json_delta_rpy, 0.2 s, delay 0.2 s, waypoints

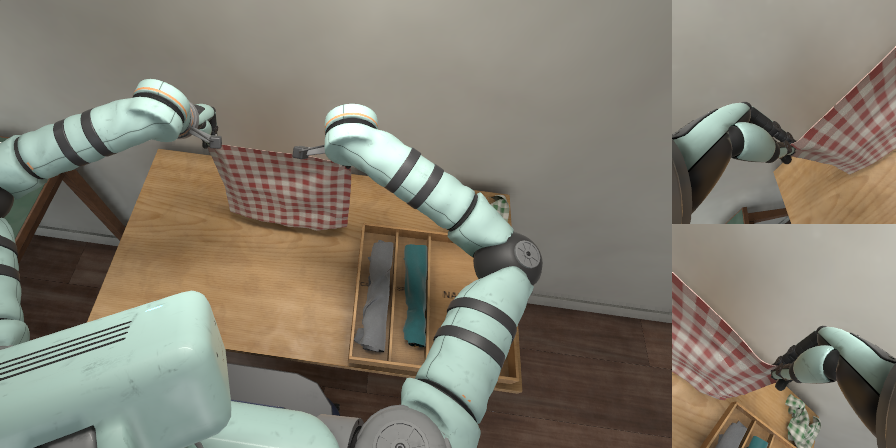R 543 -111 315, -6 0 -100, 100 0 -6, 0, tips 14 41 104, 18 46 107, 4 30 100. L 543 149 315, -5 0 -100, -100 0 5, 0, tips 13 -42 103, 19 -44 106, 4 -35 103. Base. Camera 52 -138 985, 47 3 -88, 14 -99 3

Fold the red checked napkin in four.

{"right": {"position": {"x": -9.9, "y": -1.4, "z": -20.0}, "rotation": {"roll": 0.0, "pitch": -0.4, "yaw": 0.0}, "thumb": {"thumb_x": 3.5, "thumb_y": 28.8, "thumb_z": -16.5}, "index": {"index_x": -4.0, "index_y": -25.4, "index_z": -12.8}, "middle": {"middle_x": 0.3, "middle_y": -1.4, "middle_z": -1.3}}, "left": {"position": {"x": -9.9, "y": -1.4, "z": -20.0}, "rotation": {"roll": -0.1, "pitch": -0.5, "yaw": 0.0}, "thumb": {"thumb_x": 3.8, "thumb_y": -24.7, "thumb_z": -14.5}, "index": {"index_x": -3.9, "index_y": 22.6, "index_z": -11.5}, "middle": {"middle_x": 0.6, "middle_y": 5.0, "middle_z": -2.7}}}
